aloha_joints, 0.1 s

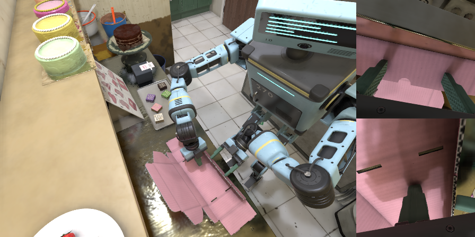R joints 101 23 -89 86 91 -67 -26, 514 -20 837, -7 36 -93, -99 5 9, 0. L joints 111 15 -123 127 15 -96 124, 454 52 861, 84 -4 -55, 5 100 0, 89. Torso joints 418. Base. Camera 773 259 1682, -31 -52 -79, -82 57 -6
[1.943, 0.268, -2.146, 2.210, 0.266, -1.674, 2.159, 0.81, 1.756, 0.403, -1.560, 1.503, 1.580, -1.174, -0.455, 0.00, 0.418, 0.000, 0.000, 0.000]

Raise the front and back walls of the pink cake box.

[1.942, 0.271, -2.146, 2.204, 0.266, -1.665, 2.157, 0.81, 1.744, 0.398, -1.570, 1.491, 1.581, -1.176, -0.461, 0.00, 0.418, 0.000, 0.000, 0.000]
